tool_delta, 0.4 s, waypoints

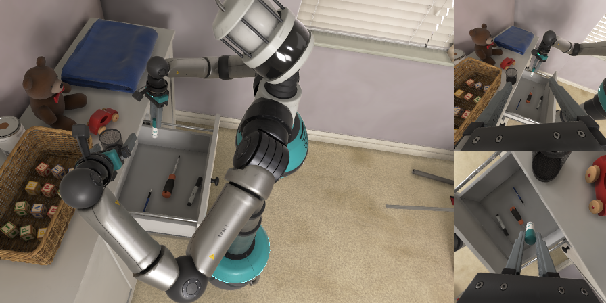R -173 873 778, -8 99 -14, -70 4 72, 21. L -209 614 470, -3 52 85, 93 -29 21, 80. Camera 1199, 8 79 60, 99 -10 0

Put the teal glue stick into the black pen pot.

R626513394496499510497 L500500500
